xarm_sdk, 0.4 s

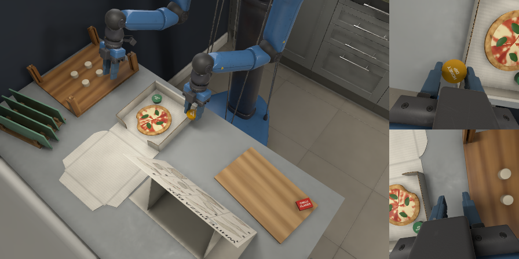R 556 -250 146, 40 1 -92, 2 -100 0, 32. L 462 106 90, 27 1 -96, 3 -100 -1, 44. Base. Camera 1037 615 1109, -42 -37 -83, -65 76 -1
right.set_servo_cartesian([555.6, -249.9, 146.2, -179.8, -23.7, 1.1])
right.set_gripper_position(285)
left.set_servo_cartesian([462.1, 106.2, 90.1, -179.6, -15.9, 1.5])
left.set_gripper_position(400)
base.move(0.0, 0.0, 0.0)

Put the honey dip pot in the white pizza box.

right.set_servo_cartesian([556.0, -250.0, 146.0, -179.8, -23.7, 1.1])
left.set_servo_cartesian([459.1, 29.3, 53.7, -180.1, -15.7, 1.5])
left.set_gripper_position(371)
base.move(-0.1, -0.1, 0.0)
